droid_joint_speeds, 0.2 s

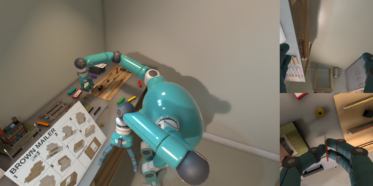R joints 115 67 -70 87 -80 105 0, 546 -242 109, -8 -8 -99, -67 -74 11, 0, tips 0 -7 144, 12 6 146, -12 7 146. L joints 57 129 3 138 -63 104 -145, 299 382 208, 12 47 -88, -96 27 1, 126, tips 0 75 145, 12 -74 147, -12 -74 147. Torso joints 387. Base. Camera 273 717 866, -9 -77 -63, -100 6 6

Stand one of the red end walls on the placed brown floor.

[0.42, -0.75, -0.38, -0.72, 0.00, -0.07, -0.81, 1.00, 0.000, 0.000, 0.000, 0.000, 0.000, 0.000, 0.000, 0.000, 0.000, 0.02, 0.00, -0.01, 0.00, 0.00, 0.01, 0.00, 0.00, 0.000, 0.000, 0.000, 0.000, 0.000, 0.000, 0.000, 0.000, 0.000, -0.002, 0.000, 0.000, 0.00]
